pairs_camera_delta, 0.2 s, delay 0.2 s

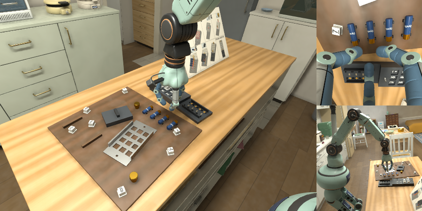R 42 -8 621, -4 77 64, -20 -63 75, 27, tips 0 -21 146, 19 11 146, -19 10 146. Base. Camera 467, 4 -77 -63

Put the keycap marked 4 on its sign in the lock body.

position x=+0 y=+70 z=-84 rotation rx=+1.1 ry=-31.9 rz=-26.4 grip=-1 thumb thumb_x=+0 thumb_y=+0 thumb_z=+0 index index_x=+0 index_y=+0 index_z=+0 middle middle_x=+0 middle_y=+0 middle_z=+0 | base forward=+0 left=+0 turn_left=+0.0
